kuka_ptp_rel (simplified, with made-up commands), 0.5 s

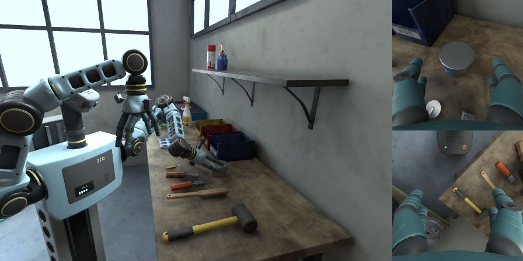R joints 161 -5 -122 56 -14 109 143, 347 33 335, 0 0 -100, 0 100 0, 112, tips 19 -66 131, 19 66 131, -19 66 131, -19 -66 131. L joints -7 126 8 139 -115 93 35, 400 436 89, 34 76 -56, 91 -41 0, 112, tips 18 66 131, 19 -66 131, -19 -66 131, -19 66 131. Torso joints 593. Camera 798 -401 556, -47 82 -31, 86 50 1

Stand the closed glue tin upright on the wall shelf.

R: PTP_REL {A1 0.03, A2 0.06, A3 0.00, A4 0.08, A5 0.00, A6 -0.03, A7 0.00}
L: PTP_REL {A1 -1.68, A2 -3.23, A3 -8.77, A4 -5.46, A5 -9.85, A6 -6.52, A7 -1.35}
